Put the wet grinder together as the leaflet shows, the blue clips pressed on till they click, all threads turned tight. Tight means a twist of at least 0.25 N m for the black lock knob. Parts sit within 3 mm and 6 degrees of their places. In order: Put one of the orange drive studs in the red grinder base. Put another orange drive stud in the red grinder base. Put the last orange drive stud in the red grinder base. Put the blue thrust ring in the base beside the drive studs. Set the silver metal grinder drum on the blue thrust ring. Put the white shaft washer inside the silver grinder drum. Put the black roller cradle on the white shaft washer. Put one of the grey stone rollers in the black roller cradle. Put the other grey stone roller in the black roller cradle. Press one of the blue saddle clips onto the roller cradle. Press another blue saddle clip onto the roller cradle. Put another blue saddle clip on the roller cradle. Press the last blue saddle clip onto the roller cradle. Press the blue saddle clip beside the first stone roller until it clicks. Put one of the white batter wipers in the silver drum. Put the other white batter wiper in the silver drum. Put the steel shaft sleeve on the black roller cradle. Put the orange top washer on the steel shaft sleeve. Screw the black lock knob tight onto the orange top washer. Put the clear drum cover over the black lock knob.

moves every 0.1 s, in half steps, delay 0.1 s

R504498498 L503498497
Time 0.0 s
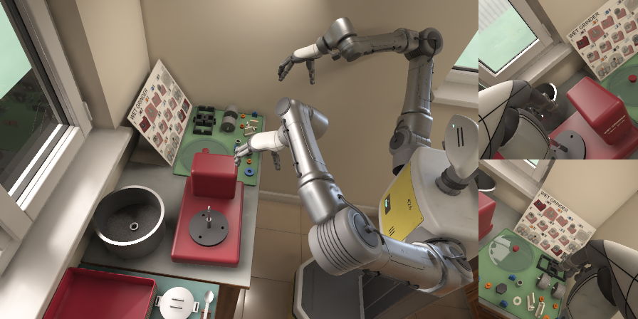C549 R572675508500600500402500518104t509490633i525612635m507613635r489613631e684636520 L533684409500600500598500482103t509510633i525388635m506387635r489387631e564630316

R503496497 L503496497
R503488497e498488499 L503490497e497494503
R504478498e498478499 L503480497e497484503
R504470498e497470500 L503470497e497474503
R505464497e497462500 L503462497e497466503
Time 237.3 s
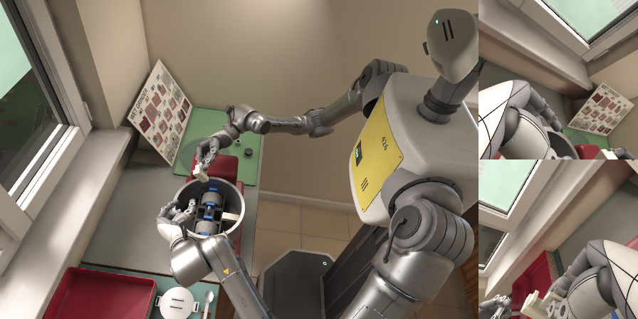C549 R488697407485509402418554518000t517541634i518557635m507548568r488547560e599705481 L477691372526523594589456486022t514476634i517423635m507453580r489456571e555688266

R473504432488494508500t502520492 L501498534506488489500
R482504455493496505500t502520492 L508502532
R495502478t502520492 L508500519
Rt502520492 L505498507500500500500
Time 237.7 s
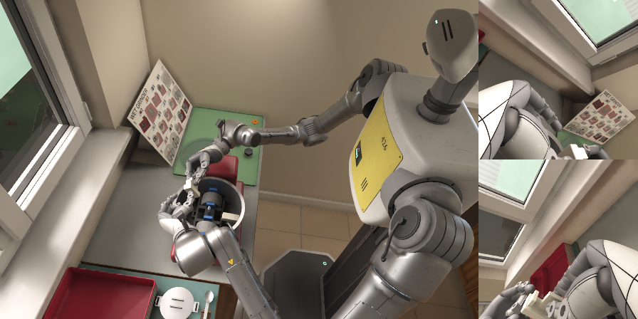C549 R482697394489500401414550509000t517541633i518557635m507548568r488547560e592708472 L477691378521518596586450491022t514476634i517423635m507453580r489456571e556693272

Rt502520492
Rt502520492
Rt502520492
Rt502520492
R500500503t502520492 L503500503
Rt502520492
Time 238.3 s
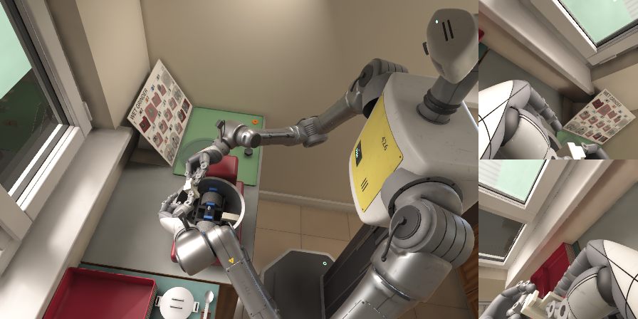C549 R482697394489500401414550510000t517541634i518557635m507548568r488547560e592708471 L477691379521518596586450491022t514476634i517423635m507453580r489456571e556693273

Rt502520492 L503498503
Rt502520492
Rt502520492
Rt502520492
Rt502520492 L506500502500496503500
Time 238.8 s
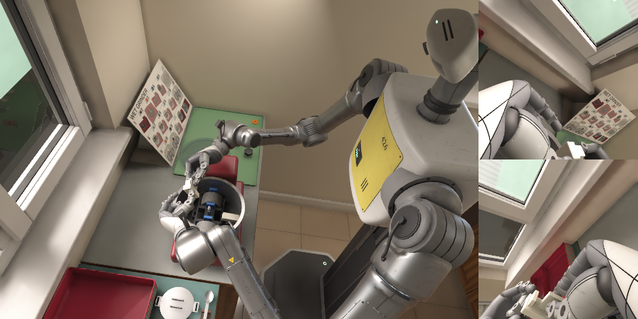C549 R482697395489500401414550510000t517541634i518557635m507548568r488547560e592708471 L477691379521518596586450491022t514476634i517423635m507453580r489456571e556693273

Rt502520492 L510500503503490505500
R504498501t502520492 L515500504505486507500
Rt502520492 L516498503504486508500
Rt502520492 L516500505502488507500
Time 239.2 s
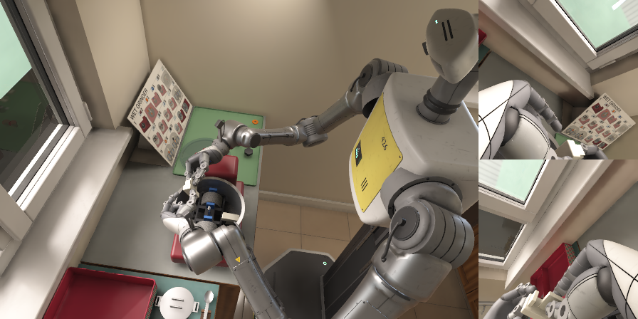C549 R482697395489500401414550510000t517541634i518557635m507548568r488547560e592708471 L478691379515517597588453495022t514476634i517423635m507453580r489456571e560697275

Rt502520492 L514500511503488505500
Rt502520492 L509500518503492505500
Rt502520492 L506502521
Rt502520492 L505502517
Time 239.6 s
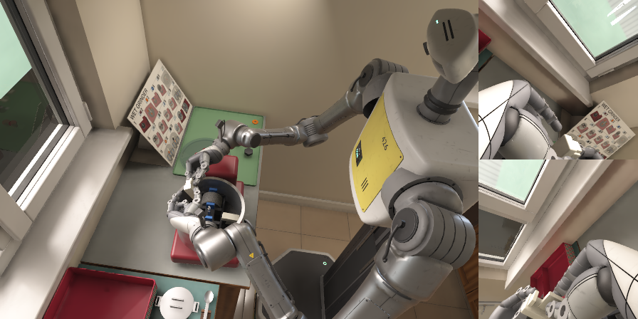C549 R482697395489500401414550510000t517541634i518557635m507548568r488547560e592708471 L480691381506516599590457501022t514476634i517423635m507453580r489456571e567703280

Rt502520492 L502500507
Rt502520492
Rt502520492
Rt502520492
Rt502520492 Lt501496500i500504500
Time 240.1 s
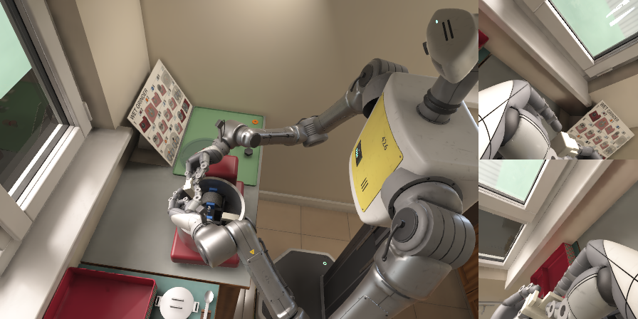C549 R482697395489500401414550510000t517541634i518557635m507548568r488547560e592708471 L480692383506516599590457501022t514476634i517423635m507453580r489456571e567704282

Rt502520492 Lt501493500i499508500
Rt502520492 Lt502490500i500510500
Rt502520492 Lt502491501i500505500
Rt502520492 Lt500498501i500505500
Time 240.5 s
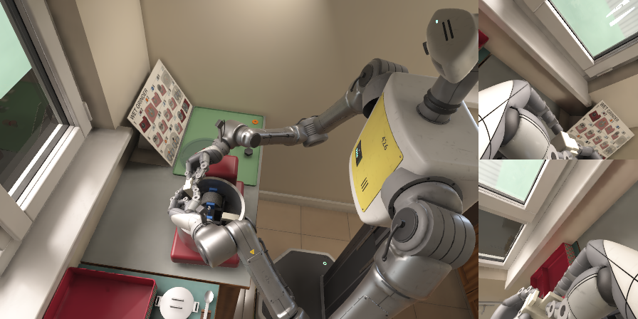C549 R482697395489500401414550510000t517541633i518557635m507548568r488547560e592708471 L480692383506516599590457501010t515469634i516430636m507453580r489456571e567704282

Rt502520492 Lt500499499i501505499
Rt502520492 Lt500492496i502512496m500500497r500500498
Rt502520492 Lt501483494i503518494r500500497
Rt502520492 Lt502481494i503518494m500500496r500500497
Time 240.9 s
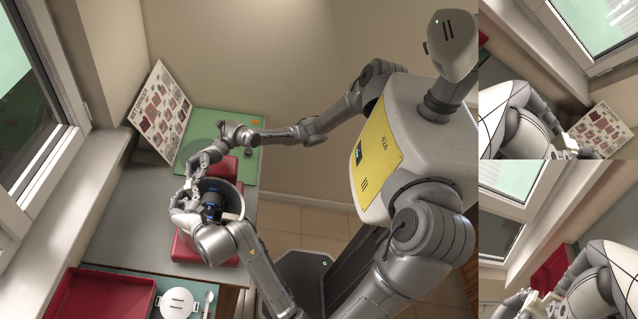C549 R482697395489500401414550510000t517540634i518556635m507548568r488547560e592708471 L480692383506516599590457501009t515469634i517433635m507453578r489456570e567704282

Rt502520492 Lt502481494m500500497r500500497
Rt502520492 Lt502481494m500500497r500500497
Rt502520492 Lt502481494m500500497r500500497
Rt502521492 Lt502481494i502518493m500500497r500499497
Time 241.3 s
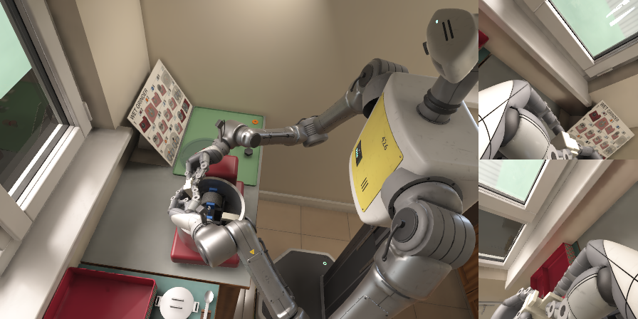C549 R482697395489500401414550510000t517540634i518556635m507548568r488547560e592708471 L480692383506516599590457501008t516468633i518433635m507453574r489456566e567704282

Rt502521492 Lt502481494m500500497r500499497
Rt501517494i503483493 Lt502479493i503521492m500500497r500499497
Rt500506498i501494498 Lt503472490i505527489m500500497
Rt500499500i500501500 Lt503471489i505528488m500499497r500499498
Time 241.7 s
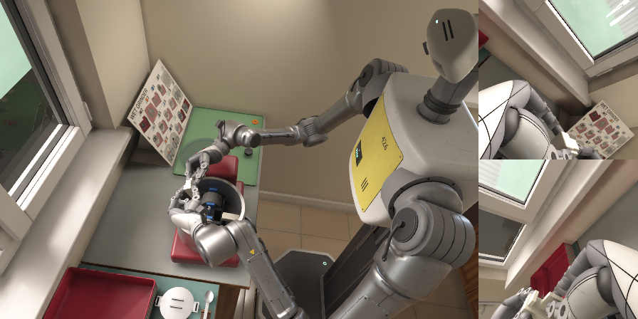C549 R482697395489500401414550510000t517540634i518557635m507548568r488547560e592708471 L480692383506516599590457501008t516468633i517434635m507453570r489455562e567704282

R502498504 Lt503470489
R504498511 Lt503470489r499499499
R506498525t500500499i500500499 L502496488t503470489
R505498538t500498500i500502500 L502494476497502503500t503471489r500499500
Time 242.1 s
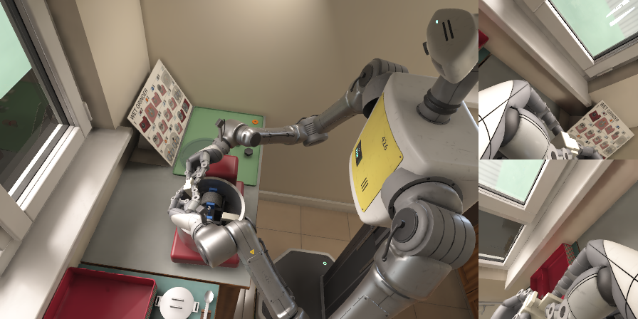C549 R483697396489500401414550510000t517538634i518559636m507548568r488547560e592708472 L480692383506515599590457501008t516467634i517434635m507452568r489454560e567704282

R507498549503500503500t499493500i499508500m500500502r500499503 L501500473492508514500t503471488
R508498558507498503500t498490500i498513500m500499505r500499505 L501508480487516526500t503471488
R505498561517496508500t499490500i499512500m500499504r500499506 L500514490484524533500t503471489
R501498562526496513500t499494500m500499507r501499506 L501516498480528538500t503471489
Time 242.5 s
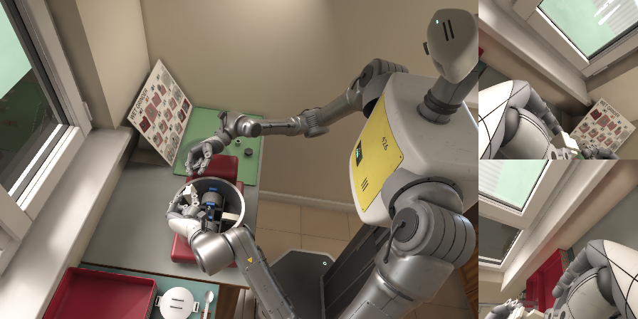C549 R483697407489504401413548511011t515530634i517568635m507548572r488546564e594705480 L480693379511523597595469496008t516467633i517433635m507452568r489453560e566700276

R499500561530496514500t500499500m499501505r501499505 L503516505479528539500t503471489
R498500560533494514500t500501501m499501504r500498504 L505516507479528542500t503471489e455450466
R498500557533494514500m500500502 L507514508479528542500t503471489
R498502557531494515500m500500502 L504514508479528542500t503471489
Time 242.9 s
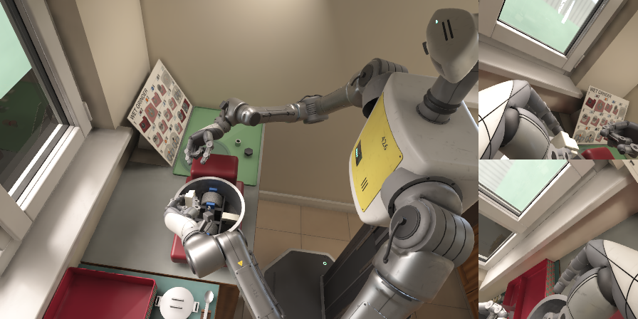C549 R483699420492525404408536517017t515528634i517573635m506548577r489544570e594698492 L481697379521543588598496479008t516467634i517433635m507452568r489453560e558691267

R498504557531494515500m500500502 L505514509479530539500t503471489
R495502557531496515500m500500502 L505514509479530539500t503471489
R496502556531496515500 L507514511479528539500t503471489
R497504554531494515500 L507514511479528542500t503471489
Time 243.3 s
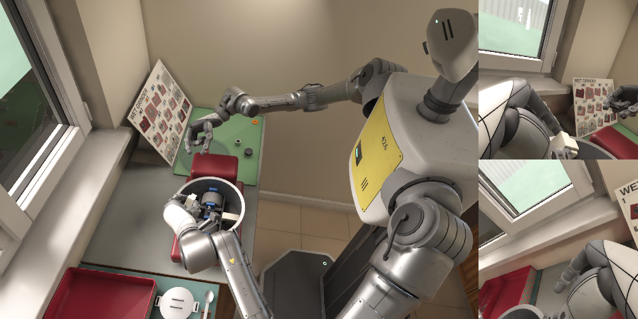C549 R481700432491545411404521520016t515528635i517573635m507547580r489543571e594690500 L481702381523562575589518458008t516467634i517433635m507452568r489453560e548681263

R497504554533494514500 L508514512479528542500t503471489
R494504555533496514500 L507514513480530541500t503471489
R494504555531496515500 L508516512479530539500t503471489
R496504553531494515500 L507516511477528541500t503471489
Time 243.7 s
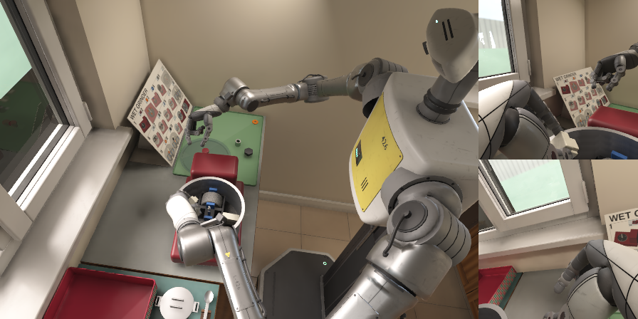C549 R480702445489564424402506520016t515528635i517573635m507547580r489543571e594684507 L482706383516578560569535437008t516467634i517433635m507452568r489453560e541673263

R497504552531494515500 L508516512477528541500t503471489
R497504552531496515500 L510516513480528541500t503471489
R498504550528496513500 L511516512480528541500t503471489
R499502543527496511500 L511518512479530539500t503471489
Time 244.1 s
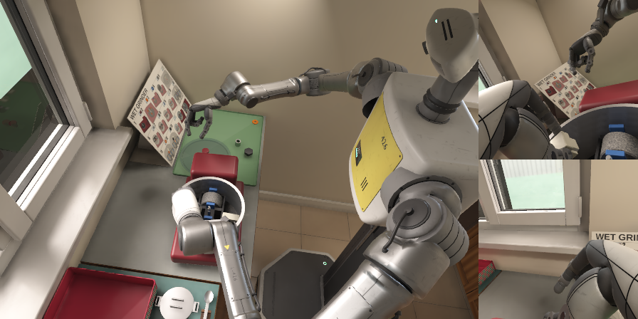C549 R478704457484578439402492516016t515528635i517573635m507547580r489543571e596679512 L483711385501589545544540419008t516467634i517433635m507452568r489453560e534667265

R498502537521496509500 L510518510477530541500t503471489
R498504534517498508500 L508518509479528542500t503471489
R500502526511498506500 L511520509480528541500t503471489
R502500517 L512520507479528539500t503471489
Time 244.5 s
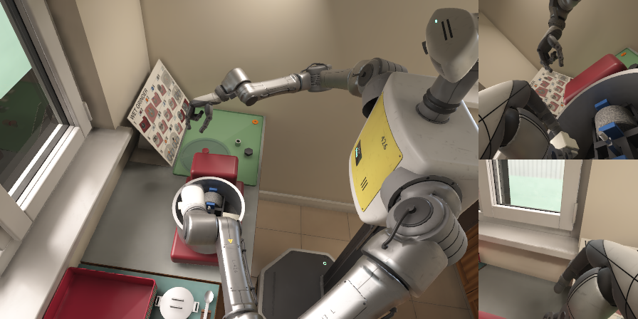C549 R478706465480585451402483512016t515528635i517573635m507547580r489543571e597675514 L483715387481593532514535407008t516467634i517433635m507452568r489453560e530664268

R501498508502500501500 L509522505480526538500t503471489
R502498501 L506522505484524533500t503471489
L506530502488516521500t503471489
L506534499494508511500t503471489
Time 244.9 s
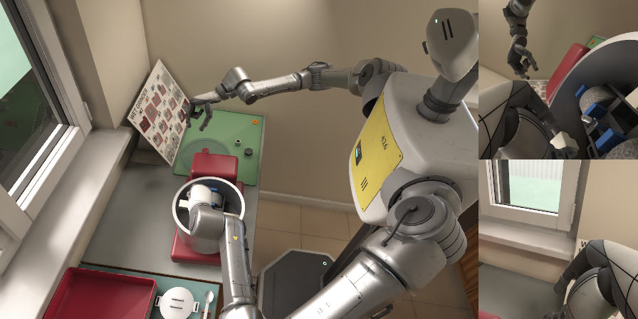C549 R477706467479585452402482511016t515528635i517573635m507547580r489543571e598674515 L484720388463590525489522403008t516467634i517433635m507452568r489453560e527663271

L504524498t503471489
Lt503471489
Lt503471489
Lt503471489
L501498498t503471489
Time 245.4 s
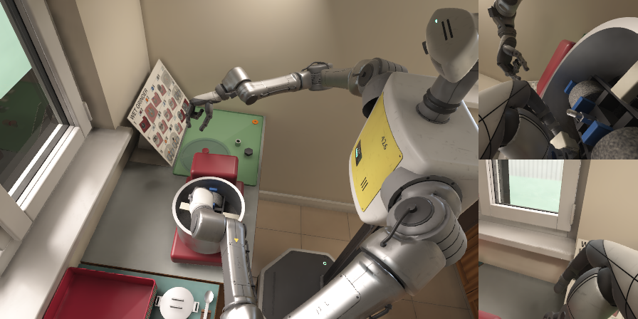C549 R477706467479585451402482511016t515528635i517573635m507547580r489543571e598674515 L484724389461589524487520403008t516467634i517433635m507452568r489453560e528665272

Lt503471489
Lt503471489
R504496495 L503498497t503471489
Lt503471489
R503498497 Lt503471489
Lt503471489
Lt503471489
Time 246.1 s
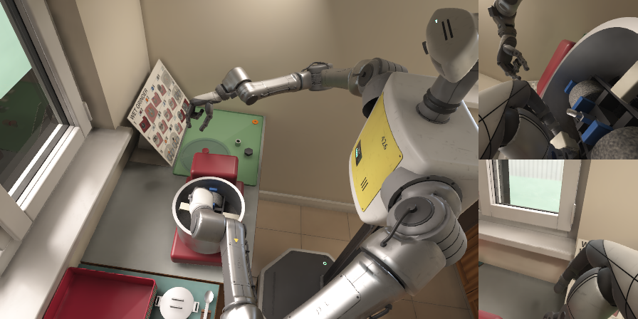C549 R478706467479585451402482511016t515528635i517573635m507547580r489543571e598675515 L484724388461589524487520403008t516467634i517433635m507452568r489453560e528665272

L503500497t503471489
L504504495501502506500t503471489
L505508497502502507500t503471489
L504510498t503471489
L505508497t503471489
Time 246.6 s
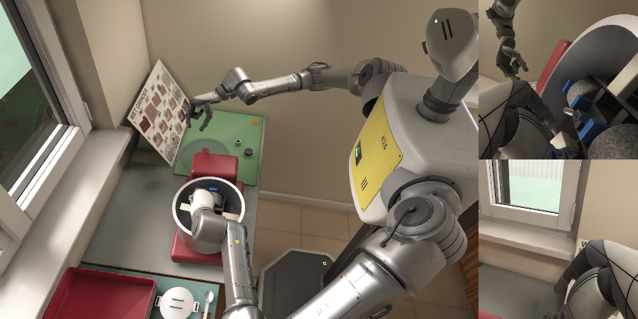C549 R478706467479585451402482511016t515528635i517573635m507547580r489543571e598675515 L484725388459588525485520403008t516467634i517433635m507452568r489453560e529667271

L507504495t503471488
L506502492t503471488
L503502493497500497500t503471489
L500502497492498494500t503471489
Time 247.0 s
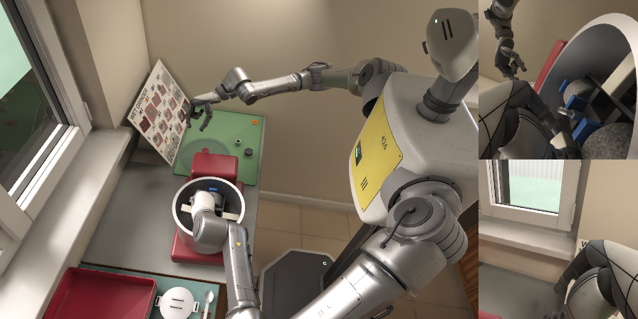C549 R478706467479585451402482511016t515528635i517573635m507547580r489543571e598675515 L485727387459588525485521403008t516467634i517433635m507452568r489453560e530668271

L496504502486498489500t503471489
L493504505483498486500t503471488
L492504507483498486500t503471488
L494504508484498487500t503471489
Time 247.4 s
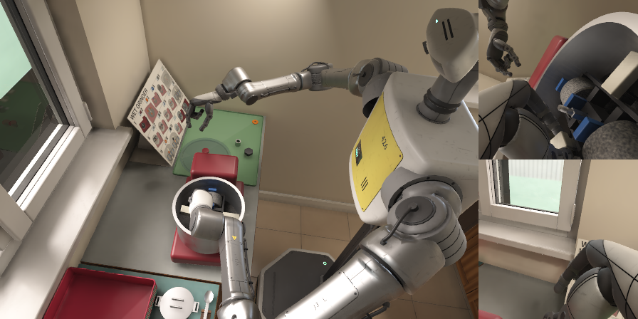C549 R478706467479585452402482511016t515528635i517573635m507547580r489543571e598675515 L484728388465592517487514402008t516467634i517433635m507452568r489453560e524663274

L497504507486498489500t503471489
L499506507486498489500t503471489
L501506506489496491500t503471488
L499506502492492494500t503471488
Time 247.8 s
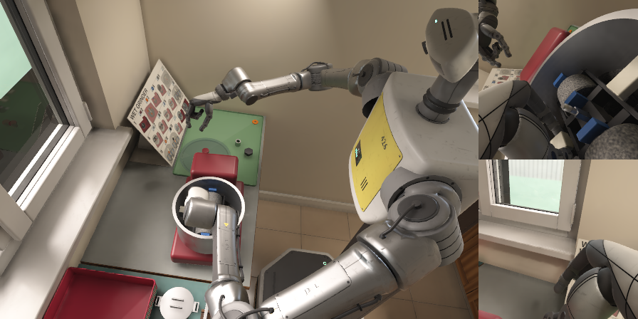C549 R478706467479585452402482511016t515528635i517573635m507547580r489543571e598675515 L483730389473596507490504401008t516467634i517433635m507452568r489453560e518657281

L500506497497492497500t503471488
Lt503471489
L504500495t503471489
L503500497t503471489
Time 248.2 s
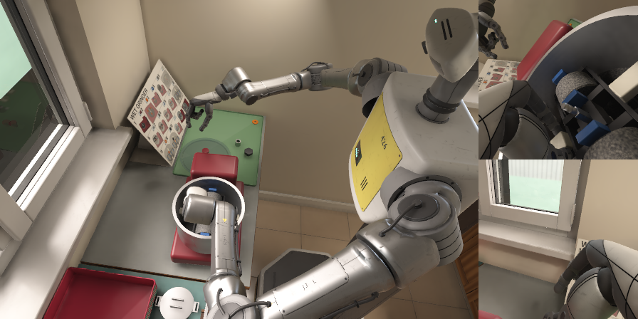C549 R478706467479585451402482511016t515528635i517573635m507547580r489543571e598675515 L483731389476597502494501400008t516467634i517433635m507452568r489453560e517657283

Lt503471488
Lt503471488
Lt503471488
Lt503471489
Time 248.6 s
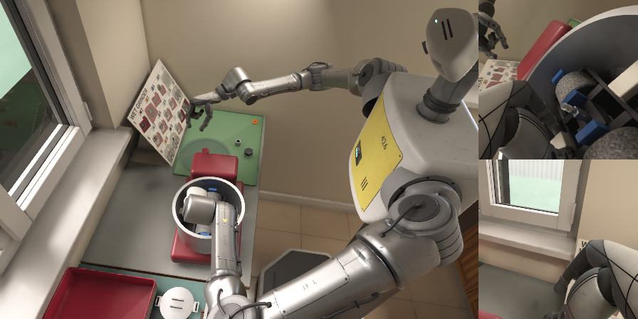C549 R478706467479585451402482511016t515528635i517573635m507547580r489543571e598675515 L483731389476597502494501400008t516467634i517433635m507452568r489453560e517657283

Lt503471489
L503500497t503471489
Lt503471488
Lt503471488
Lt503471488
Lt503471489
L504500495t502471489
L502500491500496500500t502471489
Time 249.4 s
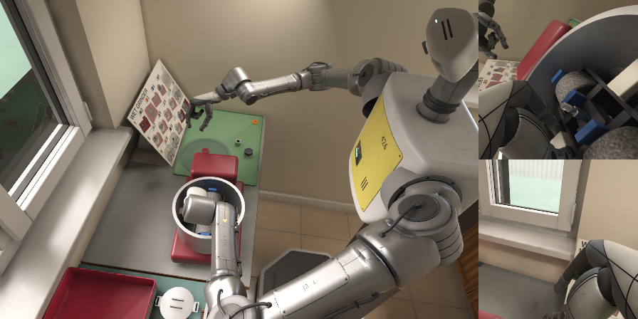C549 R478706467479585451402482511016t515528635i517573635m507547580r489543571e598675515 L483732389476597502494501400008t516467634i517433635m507452568r489453560e517657283

L503500490500494500500t502471488i505529487
L502500491t502472488
Lt502472489
L503500500t502472489i503530487
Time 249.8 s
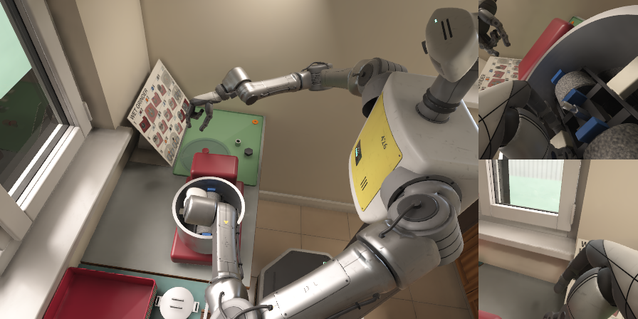C549 R478706467479585451402482511016t515528635i517573635m507547580r489543571e598675515 L483731388476597502497501400008t516466633i520433636m507452568r489453560e518658282

L506500502t502472489
Lt503472489
Lt503471489
Lt503471489
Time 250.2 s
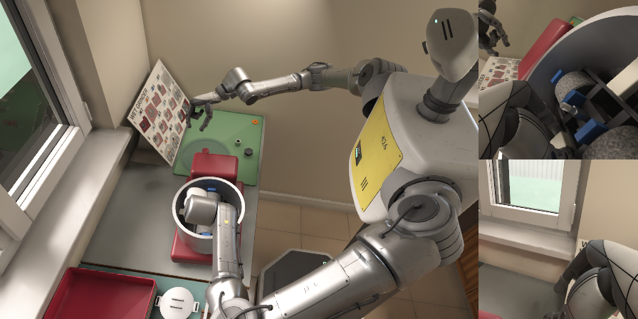C549 R478706467479585451402482511016t515528635i517573635m507547580r489543571e598675515 L483731389476597502497501400008t516467633i517433635m507452568r489453560e518659282

Lt503471489
R504500501503500500500t500498500i500502500 Lt502482494i503518494
R512508507t499496500i499504500 Lt500497499i500503499
R521518515504498498500 Lt500501500i500499500
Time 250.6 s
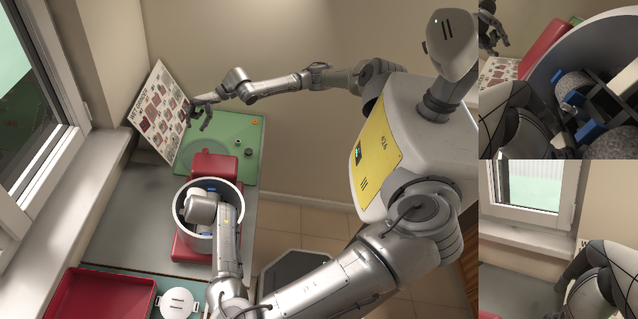C549 R478706467479585452402482511018t515527635i517575635m507547580r489543571e598675515 L483732389476597502497501400009t516467634i517433635m507452568r489453560e518659282

R532528524507498498500
R539534531511498496500 Li500499500
R545540536514496496500 Lt500500499
R550546540517496495500 L501490498t500503500i500496500
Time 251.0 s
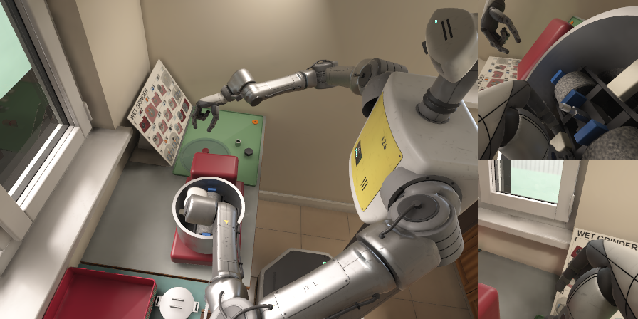C549 R485713473482588457402484508022t514524635i516577635m507547580r489543571e603673517 L483732389476597502497501400012t515469634i516431635m507452568r489453560e518659282

R553548543518496494500 L501468498t499506500i500493500m500500502r500502504
R554548544518496494500 L499440494500496500500i500494500m500501508r500501505
R556546545518494494500 L499414489503486497500i500497500m500502508r500501506
R556548545519494492500 L493406474508472496500t500501501m500501508r500501506
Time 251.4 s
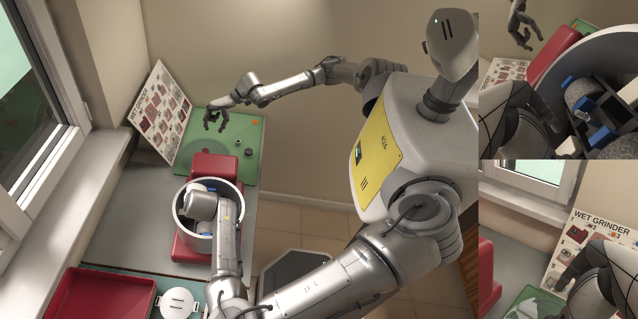C549 R496724483487594468401487504022t514524635i516577635m507547580r489543571e612669520 L483723388476597501499501400020t514475634i516424635m507453573r489455565e517655281

R556548545519496492500 L483418451511458496500m500500502
R554548544518496494500 L473446425512450494500t500499500m500500502r500501504
R553548543518496494500 L466474406513446493500m500500502r500501502
R553550543518496494500 L462500400513444493500
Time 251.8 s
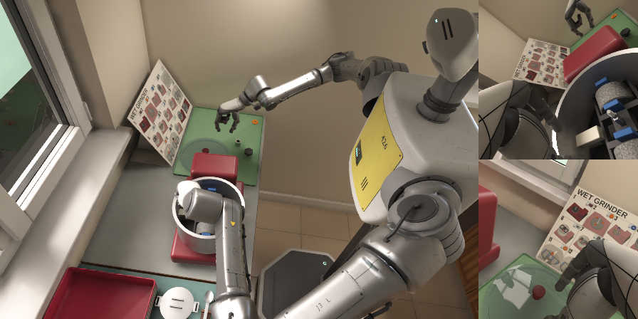C549 R507734494492598480400492498022t514524635i516577635m507547580r489543571e619666522 L479708377479598502529508405019t514475634i516424635m507454578r489456571e522653270

R553554543519496492500 L462518400515444494500
R549556542518496494500 L464528401514446496500e563540453
R542556537518496494500 L464538401512446494500
R537558530515496494500 L466542408512446494500
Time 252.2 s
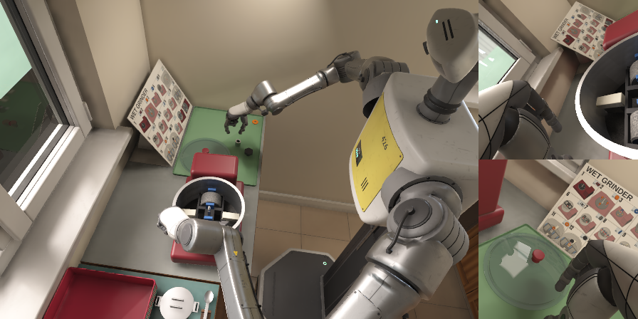C549 R518746504497600493400497495022t514524635i516577635m507547580r489543571e625665522 L471712357482598505564515425019t515474634i516424635m507454579r489456571e535660258

R528554520511496496500 L471546415512450494500
R517546511507498498500 L475544426510458498500
R507536503 L481538441507470498500
R503526500 L487528459504480498500
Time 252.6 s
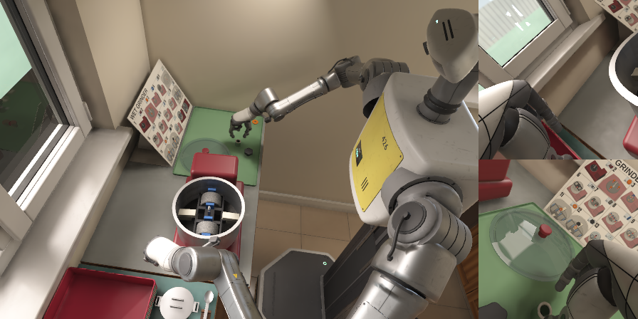C549 R523757508500600499400500493022t514524635i516577635m507547580r489543571e627669519 L465720341484598508585517451019t515474634i516424635m507454580r489456571e547669254

R501512498 L494514479
hold
hold
L503500497
R501502498
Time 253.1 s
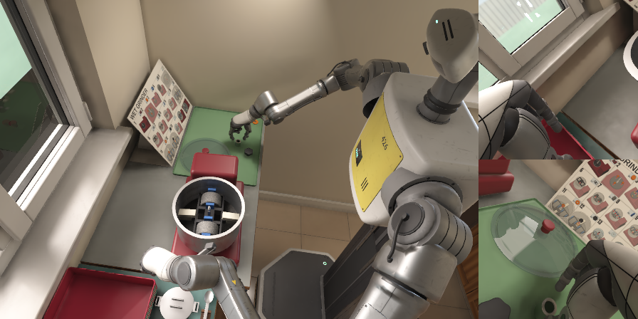C549 R523760508500600500400500493022t514524635i516577635m507547580r489543571e627672518 L463723337485599508588517456019t515474634i516424635m507454580r489456571e550672254

R500516500
R500526503
R500528503
R500520500
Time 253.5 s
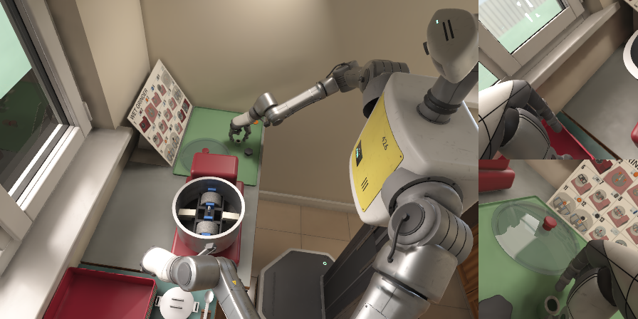C549 R522763508500600499400500493022t514524635i516577635m507547580r489543571e626673517 L463723337485599508588517456019t515474634i516424635m507454580r489456571e550672254

R503510497
hold
hold
hold
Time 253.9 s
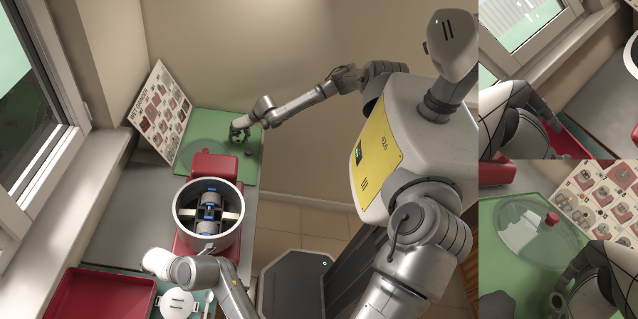C549 R522766508500600499400500493022t514524635i516577635m507547580r489543571e625675516 L463723337485599508588517456019t515474634i516424635m507454580r489456571e550672254

Rt501505500i500497500
Rt501509500i500493500
Rt501507500i500490500
Rt501506500i500494500
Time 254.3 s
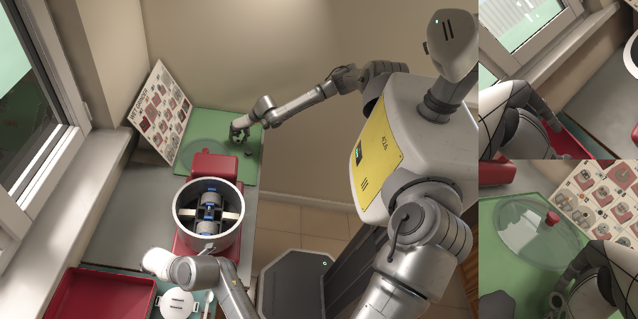C549 R522766509500600499400500493014t515530635i516573636m507547580r489543571e625675516 L463723337485599508588517456019t515474634i516424635m507454580r489456571e550672254

Rt501505500
R503496500t501507498i501494498m500500499
R503480500t501512496i502487496m500500497r500501497
R501460498t501517494i503481494m500500496r500500497
